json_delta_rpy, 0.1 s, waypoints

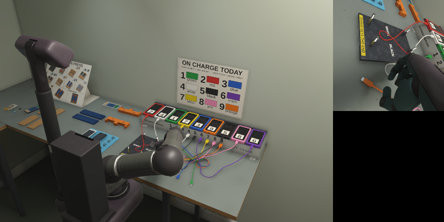R 370 -57 869, 0 -1 -100, 56 83 -1, 6, tips 18 32 107, 18 62 108, 6 43 74, -10 40 66, -21 39 59. Base. Camera -622 -645 1802, 76 43 -49, 49 -87 0

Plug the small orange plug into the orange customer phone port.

{"arm": {"position": {"x": -2.1, "y": 3.1, "z": -14.5}, "rotation": {"roll": 0.2, "pitch": 0.1, "yaw": 0.7}, "thumb": {"thumb_x": 0.0, "thumb_y": 0.2, "thumb_z": 0.0}, "index": {"index_x": -0.3, "index_y": 0.5, "index_z": -0.6}, "middle": {"middle_x": 0.3, "middle_y": -0.1, "middle_z": 0.7}, "ring": {"ring_x": 0.0, "ring_y": 0.0, "ring_z": 0.1}, "little": {"little_x": 0.6, "little_y": 0.1, "little_z": -0.9}}, "base": {"forward": -0.2, "left": 0.0, "turn_left": 0.0}}
